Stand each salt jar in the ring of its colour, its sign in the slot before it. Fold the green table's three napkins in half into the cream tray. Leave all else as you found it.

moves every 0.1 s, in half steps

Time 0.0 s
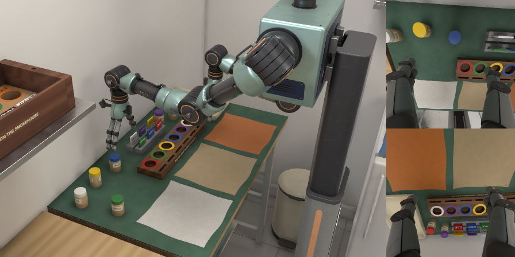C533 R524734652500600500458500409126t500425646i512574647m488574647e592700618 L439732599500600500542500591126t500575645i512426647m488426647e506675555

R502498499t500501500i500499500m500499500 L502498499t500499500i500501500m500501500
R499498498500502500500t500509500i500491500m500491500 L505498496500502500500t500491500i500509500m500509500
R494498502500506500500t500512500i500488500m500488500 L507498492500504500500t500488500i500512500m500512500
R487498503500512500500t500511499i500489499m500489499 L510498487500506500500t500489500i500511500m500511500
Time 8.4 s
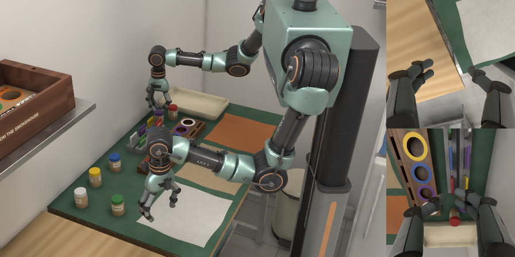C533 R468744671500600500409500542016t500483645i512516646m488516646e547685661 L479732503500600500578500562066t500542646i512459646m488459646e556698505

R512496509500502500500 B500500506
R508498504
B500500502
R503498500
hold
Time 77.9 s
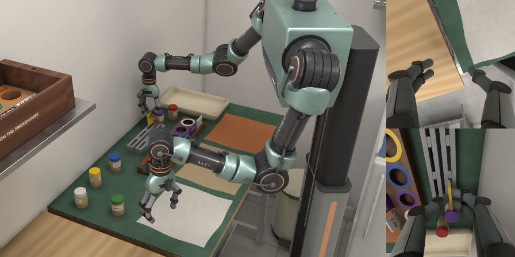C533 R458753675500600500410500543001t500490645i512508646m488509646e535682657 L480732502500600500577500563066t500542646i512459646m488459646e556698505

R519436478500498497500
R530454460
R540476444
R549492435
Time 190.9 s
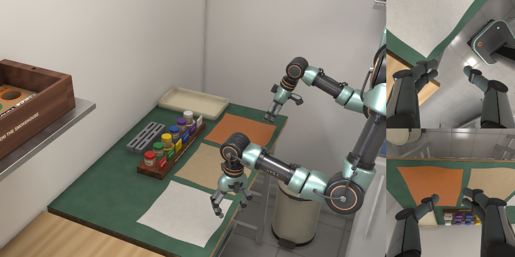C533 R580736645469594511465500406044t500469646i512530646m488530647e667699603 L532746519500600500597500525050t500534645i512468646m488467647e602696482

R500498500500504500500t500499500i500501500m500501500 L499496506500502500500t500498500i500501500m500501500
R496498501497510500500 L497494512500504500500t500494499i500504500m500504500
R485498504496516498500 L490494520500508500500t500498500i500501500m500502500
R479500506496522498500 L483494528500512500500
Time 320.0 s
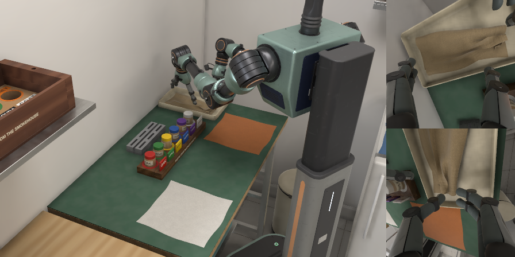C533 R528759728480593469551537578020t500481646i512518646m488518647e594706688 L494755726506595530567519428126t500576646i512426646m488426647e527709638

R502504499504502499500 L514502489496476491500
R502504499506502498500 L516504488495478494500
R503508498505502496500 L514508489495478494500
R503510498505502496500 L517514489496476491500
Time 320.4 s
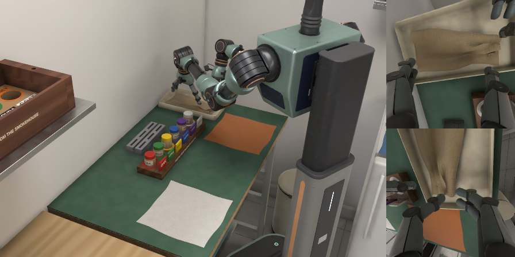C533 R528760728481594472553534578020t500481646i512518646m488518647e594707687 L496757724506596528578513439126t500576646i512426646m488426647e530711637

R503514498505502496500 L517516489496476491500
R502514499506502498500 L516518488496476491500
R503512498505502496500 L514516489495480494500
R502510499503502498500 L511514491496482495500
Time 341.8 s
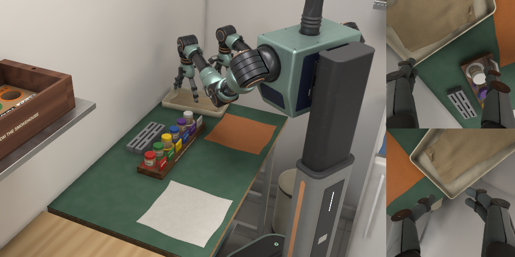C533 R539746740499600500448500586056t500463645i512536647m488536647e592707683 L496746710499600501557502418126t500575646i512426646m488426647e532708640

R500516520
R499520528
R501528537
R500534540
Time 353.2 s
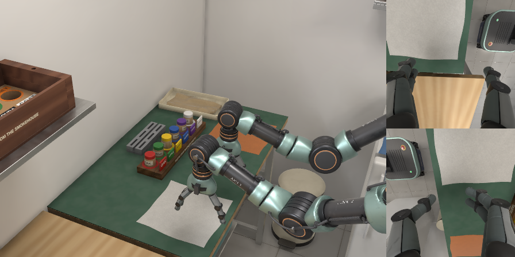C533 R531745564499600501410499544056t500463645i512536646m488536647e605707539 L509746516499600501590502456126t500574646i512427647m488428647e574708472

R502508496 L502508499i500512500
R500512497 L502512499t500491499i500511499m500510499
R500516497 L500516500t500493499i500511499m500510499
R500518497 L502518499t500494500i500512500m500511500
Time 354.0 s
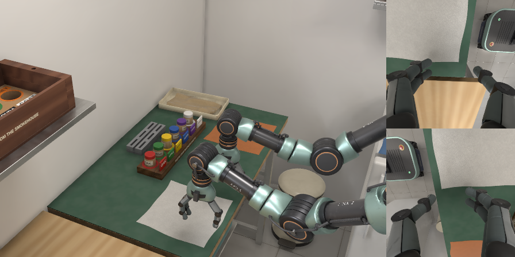C533 R531752563499600501410499544056t500463645i512536646m488536647e606708539 L509752516499600501590501456080t500553646i512457646m488455647e575709471

R502518496 L500518500t500491500i500505500m500505500
R500518497 L502518499t500491500m500504500
R500520497 L502520499t500491500i500503500
R502520496 L502520499t500499500i500504500m500504500
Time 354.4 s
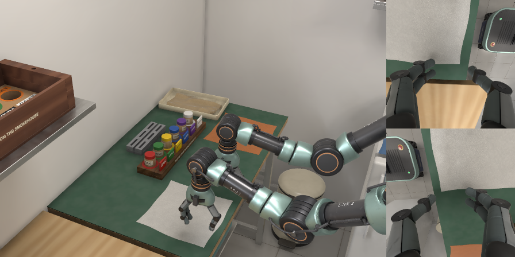C533 R531756563499600501410499544056t500463645i512536646m488536647e607709539 L508757516499600501590501456063t500543646i512463646m488463647e575710471

R502520496 L500518500t500492499i500509499m500509499
R500518497 L499518498t500497500i500501500m500502500
R500520497 L499518498t500490498i500505499m500505499
R502518499498500501500 L502520499t500500501i500496500m500496500
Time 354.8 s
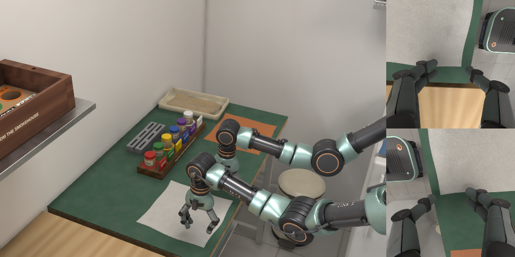C533 R530761562499600501410499544056t500463645i512536646m488536647e607709539 L508761516499600501590501456052t500537645i512468646m488468646e574710470

R503520498 L502520499t500502500
R503520498 L502520499i500496501
R502520499 L502518499
R502518499 L502518499
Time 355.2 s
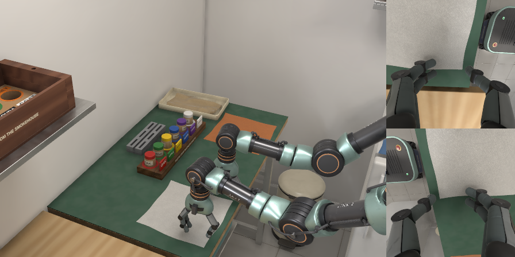C533 R530766562499600500410499544056t500463645i512536646m488536647e608710539 L508766516499600501590502456056t500537645i512464646m488465646e574710470

R502518499 L502520499499500498500
R503518498 L502518499
R502518499 L500516500
R502514499 L503512500
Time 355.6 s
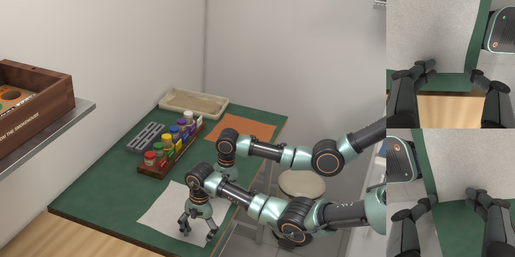C533 R530770562499600500410499544056t500463645i512536646m488536647e608710540 L508770516500600500590500456056t500537645i512464647m488465646e573710469

R502510499 L503508500
R503504498 L502506499
R503502498 L502502499
hold
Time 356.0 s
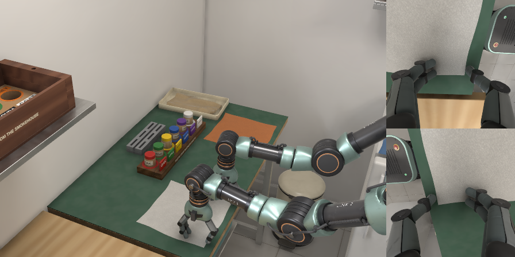C533 R530772562499600500410499544056t500463645i512536646m488536647e608710540 L507772516500600500590500456056t500537645i512464647m488465646e573709469

R502498499
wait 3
R503500500 L503500498
R503504500 L503504498
R503508500 L502508499
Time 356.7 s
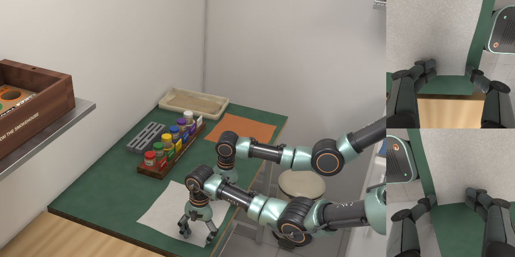C533 R530773562499600500410499544056t500463645i512536646m488536647e608710540 L508773516500600500590501456056t500537645i512464647m488465646e573710469

R502508499 L502510499
R503512498 L502510499
Lm500498501
L502512499
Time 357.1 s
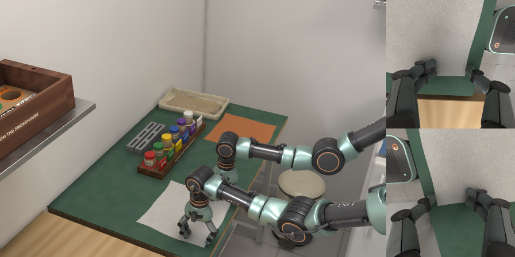C533 R530773562498600501410498544056t500463645i512536646m488536646e607709540 L507773516499600501590501457055t500537645i512465646m488465646e572709469

Rt500500501i500500501 Lt500500501i500499501
Rm500500501 Lt500499501i500498501m500497501
R503510498 L503510498m500496501
hold
Li500497500
Lm500496501
Lm500495501
hold
Rt500505500i500495500m500495500 Lt500495500i500504500m500504500
Li500505500m500505500
Ri500495500m500495500
Ri500495500m500495500 Li500505500m500505500
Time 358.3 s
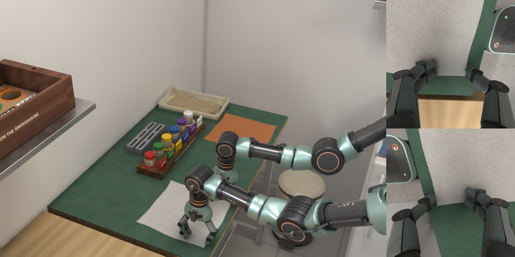C533 R530773562498600501410498544054t500463646i512535647m488534647e607709540 L507773516499600501590501457053t500537646i512467647m488466647e572709469

Ri500495500m500495500 Li500505500
R503510498t500501500i500499500m500494500 Lt500499500i500505500m500501500
Li500505500m500500501
Li500505500m500499500
Rt500501500m500494500 Li500505500m500499500
Rt500501500 Lt500499500i500505500m500499500
Rt500503499i500498499m500497499 Li500501500m500501500
Rt500510498i500492498m500492498 Lt500491498i500507498m500506499
Rt500518496i500487497m500486497 Lt500482496i500513497m500513498
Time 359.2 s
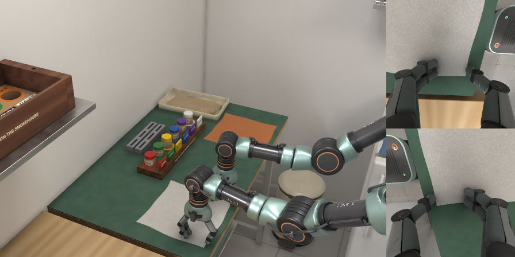C533 R530773562498600501410498544051t500464645i512531646m488533647e607709540 L507773516499600501590501457052t500537646i512469647m488467646e572709469

Rt500523495i500484497m500481496 Lt500476494i500518496m500518496
Rt500519495i500486497m500481496 Lt500481495i500515497m500520496
R509508496t500514496i500488497m500481496 Lt500487496i500513497m500520496
Rt500510498i500489498m500484497 L511508494t500491498i500510498m500517497
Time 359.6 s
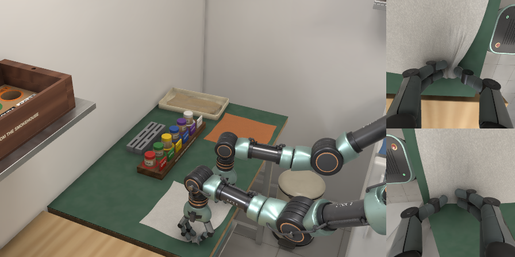C533 R529774562498600501410498544011t500488639i512514642m488517643e608710540 L507774516499600501590502456011t500513640i512488643m488481643e572709469

Rt500492506i500505504m500507503 L509508496t500492499i500509499m500514498
R506504498t500493507i500504505 Lt500494499i500507499m500511498
Rt500495505i500503504 L506508498t500494499i500507499m500510498
Rt500498503i500500502 L505510496t500493498i500508498m500510498
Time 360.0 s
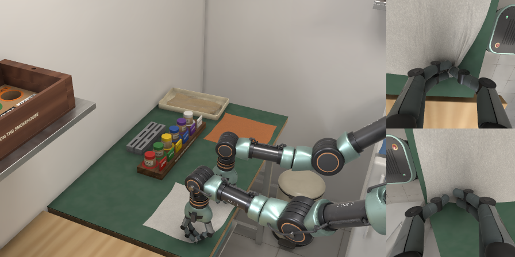C533 R530773562498600501410498544009t500489643i512512645m488518645e608709540 L507774516499600501590502456000t500507639i512493642m488491643e572709469

R504510499t500500503i500499502 L505512496i500508498
R504512499t500501502i500498501 Lt500492497i500509497m500510497
Rt500502502i500497501m500503501 L506514495499500498500t500491497i500509497m500510497
Rt500501501i500496500
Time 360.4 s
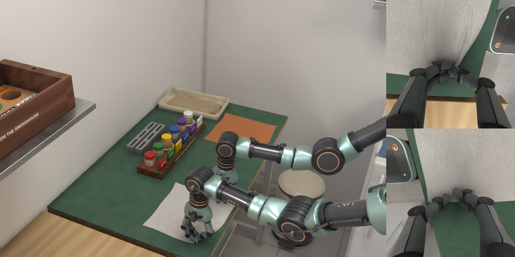C533 R530773562498600500410498544010t500490645i512512647m488524646e607709540 L507774516498600501590502456000t500507641i512495643m488492643e572709469

R504512499t500498501i500495500 L506514495t500490496i500510496m500510496
Rt500502499i500497499m500499500 Lm500511496
Rt500510495i500491496m500492498
R506512498t500518491i500486493m500486496 L506514495i500511496m500511496
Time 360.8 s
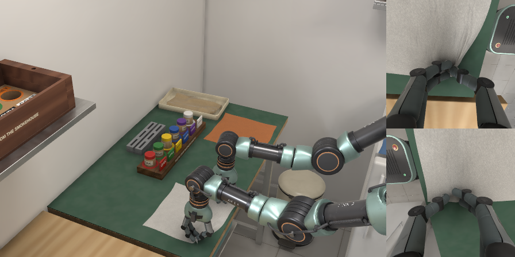C533 R530773562498600500410498544008t500491644i512509646m488523646e607709541 L507774516498600501590502456000t500507641i512495644m488493644e572709469

Rt500520490i500485493m500485495 L506512495t500490495
Rt500513493 Lt500489495
Rt500510495i500489496m500491498 Lm500511496
R502498499500500500500t500494506i500505503m500504504 L502498499500500500500i500511495
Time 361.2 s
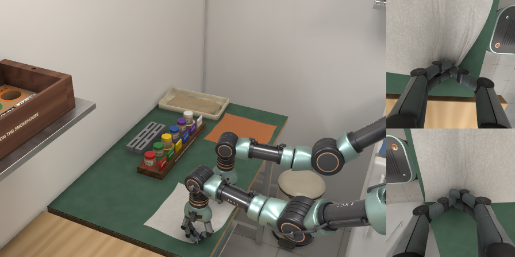C533 R530774562498600500410498544000t500502640i512505644m488511642e608709540 L507774516498600501590502456000t500507641i512495644m488493644e572709469

Rm500503504
Rt500497504i500505502m500501503
Rt500500502m500498501 Lt500488494i500512495m500511495
Rm500497501
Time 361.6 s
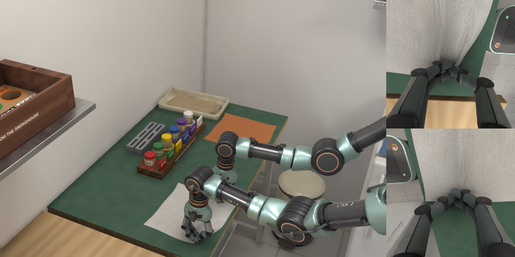C533 R530773562498600501410498544000t500499645i512509646m488513646e608709540 L507773516498600501590502456000t500507642i512496644m488494644e572709469

Rm500496501
Rt500497500i500498500m500494500
Rt500484499i500505500m500503499
R504500499t500476499i500514500m500514499
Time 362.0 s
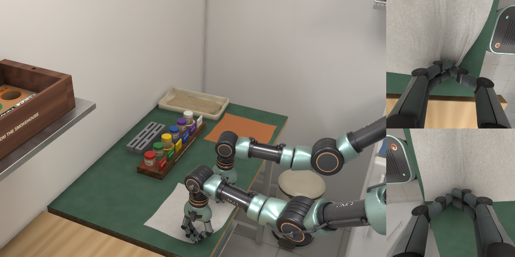C533 R529773562498600501410498544002t500492644i512511646m488511646e607709540 L507773517499600501590502456000t500507642i512496645m488495644e572709469

R506496498t500467498i500517500m500521499
R503490498t500471498i500515501m500520500
R504488495t500489500i500507500m500507500
R505488494t500504502m500499501
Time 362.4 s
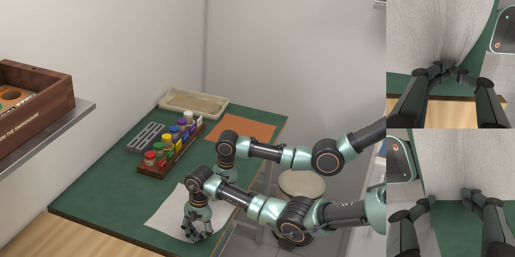C533 R530771561498600500410498544048t500463644i512527647m488530646e608710540 L507773517498600501590502456000t500507642i512496645m488495644e572709469

R508492491t500509502
R508496491
R508498491
R505498494
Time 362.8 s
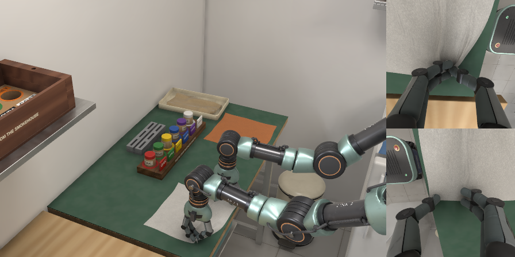C533 R531771560498600501410498544038t500471645i512527646m488527647e609711538 L507773517498600501590502456000t500507642i512496645m488495644e572709469

hold
R503498498
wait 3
R502502499
R502506499
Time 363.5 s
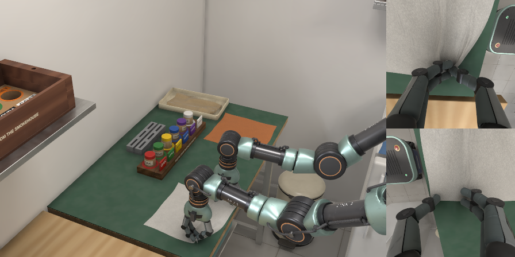C533 R531771560498600500410498544038t500472645i512527646m488527647e609711538 L507773517498600501590502456000t500507642i512496645m488495644e572709469

R502510499
R502512499
R503512500
R503510500
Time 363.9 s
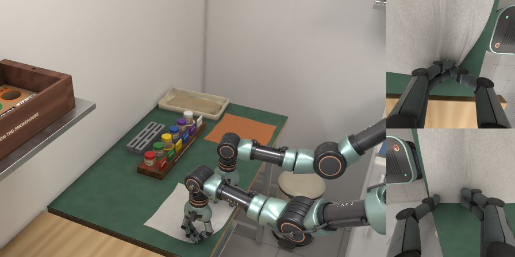C533 R531773560498600501410498544038t500471645i512527646m488527647e609711538 L507773516498600501590502456000t500507642i512496645m488494644e572709469

R503512500
hold
Rt500501501
Rm500501500
hold
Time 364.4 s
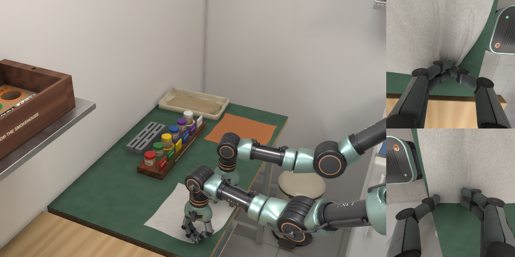C533 R531773560499600500410499544038t500471645i512527646m488527647e609711538 L507773516498600501590502456000t500507642i512496645m488494644e572709469

hold
R503512500500500500500t500505500i500496500m500496500
hold
R503512500500500500500t500504499m500496499
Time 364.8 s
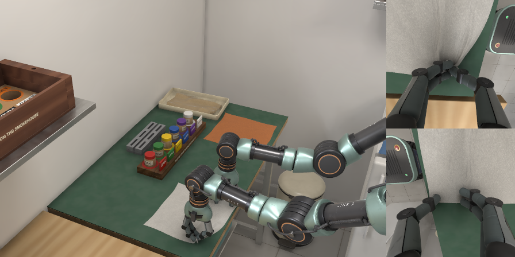C533 R531773560499600500410499544036t500472646i512524646m488526647e608710539 L507773516498600501590502456000t500507642i512496645m488494644e572709469

Rt500515496i500491498m500489497
Rt500524492i500485495m500482495
Rt500524492i500485495m500484495
Rt500513496i500488497m500490498
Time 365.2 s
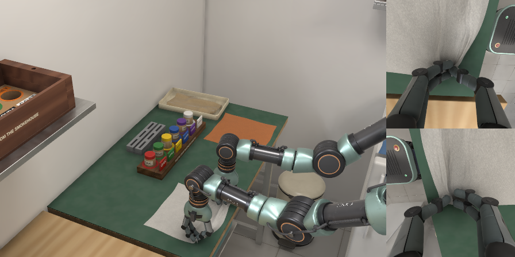C533 R531774560499600500410499544004t500492639i512514643m488512643e608710539 L507773516499600501590502456000t500507642i512497645m488495644e572709469

Rt500501501i500495500m500497500 Lm500511495
Rt500495504i500499502m500501502 Lt500487494
Rt500494504i500501502m500502502
Rt500495503i500502502m500503502
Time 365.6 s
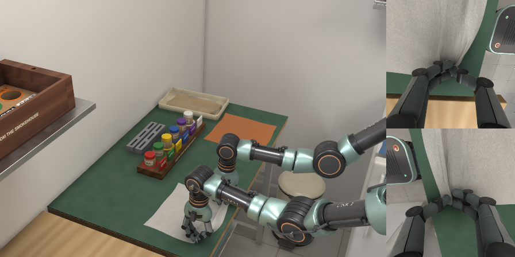C533 R531774560498600500410498544002t500491642i512511644m488510644e609711539 L507773516499600501590502456000t500507642i512496645m488494644e572709469

Rt500495503i500502502m500503502 Li500512494m500512495
Rt500497502i500501502m500502502
Rt500504499i500495499m500497499
Rt500512495i500489497m500490497
Rt500515493i500486495m500488495
Rt500513494m500489496
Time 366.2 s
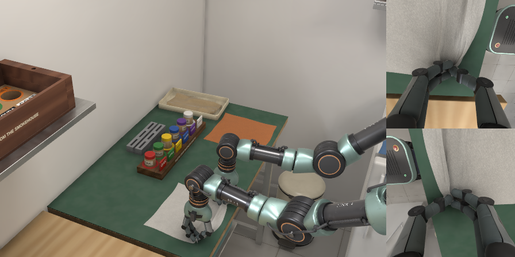C533 R530774560498600500410498544000t500495641i512509644m488506643e609711539 L507773516499600501590502456000t500507642i512496645m488495645e572709469

Rt500512494i500487495
Ri500487495m500489496
Rt500512494i500486495
hold
Rt500513493m500489495
Ri500486494
Rm500488495
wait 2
R506504498t500514493i500485494 L502498499
R506500498 L502494499
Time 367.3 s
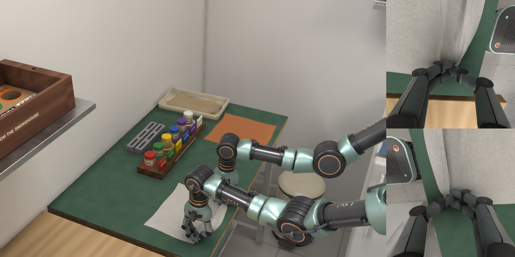C533 R531773560498600500410498544000t500496642i512508645m488505644e609711539 L507773516499600501590502456000t500507642i512496645m488495645e572709469

R504494499 L500490500
R503486500t500514492m500487494 L501482502t500487493
R500478500t500515492i500486494 L501476502m500512494
R497472500 L501472502i500512494
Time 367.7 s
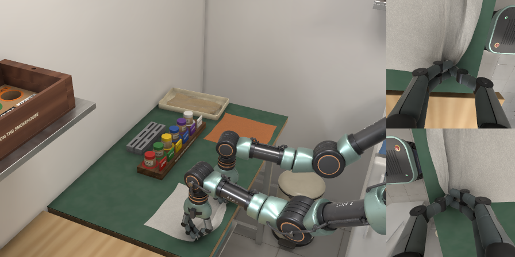C533 R531771560499600500410499544000t500496642i512506645m488505644e608711538 L507770517499600501590502456000t500507642i512497645m488495645e573709470

R497472500 L502474499
R497476500i500486493m500487494 L500478500
R500484500 L500484500
R502490499 L502488499
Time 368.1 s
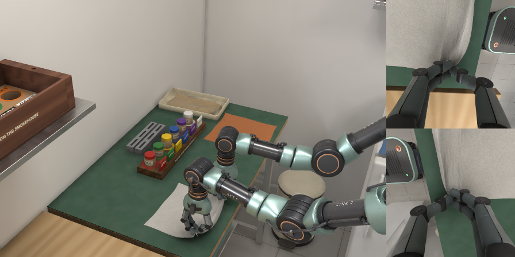C533 R530767560499600500410499544000t500496642i512506645m488505645e607710538 L506766517499600501590502456000t500507642i512497645m488495645e572708470

R502492499
hold
L503498500
hold
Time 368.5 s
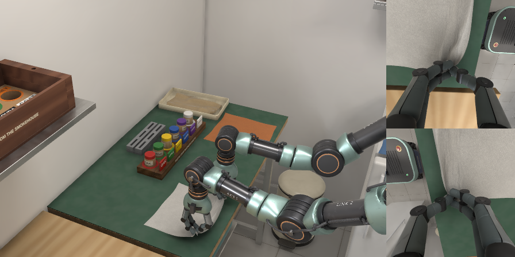C533 R530766560499600500410499544000t500496642i512506645m488505645e607709538 L506766517499600501590502456000t500507642i512497645m488495645e573709470

hold
hold
R503492500 L502492499
R501484502 L502484499
R498472501 L500472500
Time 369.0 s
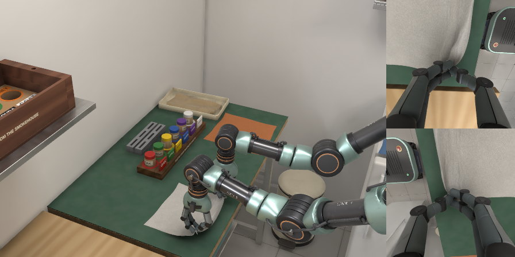C533 R529764560499600500410499544000t500496642i512506645m488505645e607709538 L506764517499600501590502456000t500507642i512497645m488495645e572708470

R498462501 L500462500
R496454501 L497454500
R496450501 L497450500
R494444502 L496444501
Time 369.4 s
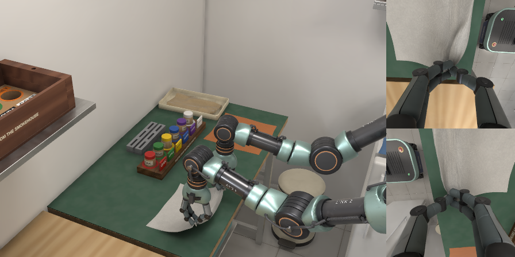C533 R528755561499600500410499544000t500496642i512506645m488505645e605707539 L505755518498600501590502456000t500507642i512497645m488495645e572707471

R497444502 L498446501
R497444502 L498448501
R497444502 L498444501
R495446504 L497444500
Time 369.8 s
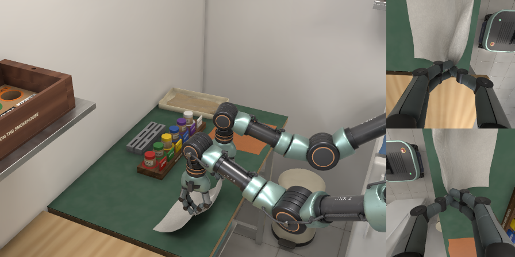C533 R527744561499600500410499544000t500496642i512506645m488505645e603704539 L504744518498600501590502456000t500507642i512497645m488495645e570704473

R495446504 L497446502
R494444502 L497446502
R496446501 L498448501
R497450502 L498450501
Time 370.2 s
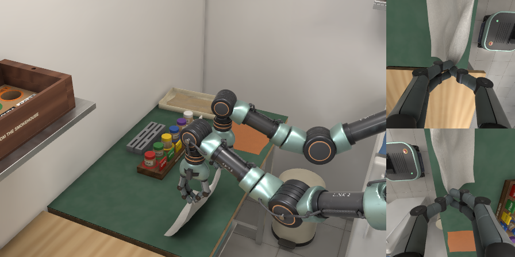C533 R525733562499600500410499544000t500496642i512506645m488505645e600699541 L503733518498600501590502456000t500507642i512497645m488495645e567700474

R498460501 L500460500
R498468501 L500468500
R500478500 L500478500
hold
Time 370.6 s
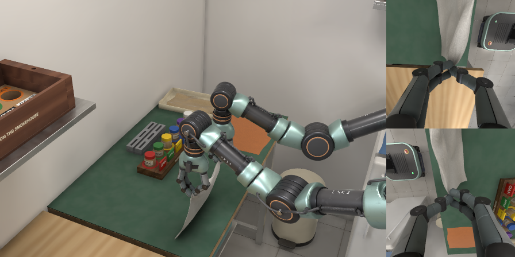C533 R525728562499600500410499544000t500496642i512506645m488505645e598696541 L503728519498600501590502456000t500507642i512497645m488495645e566697475

R503494500
L503498498
hold
hold
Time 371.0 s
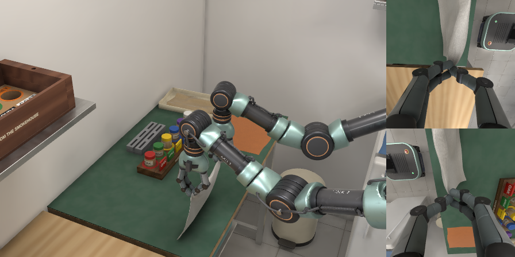C533 R525728562499600500410499544000t500496642i512506645m488505645e598696542 L503727519499600501590502456000t500507642i512497645m488495645e565696475

R503496498 L502496499
R503486498e497484502 L502486499e497484500
R502474499e498470504 L502474499e497472500
R503462500e498458504 L504462499e497460500
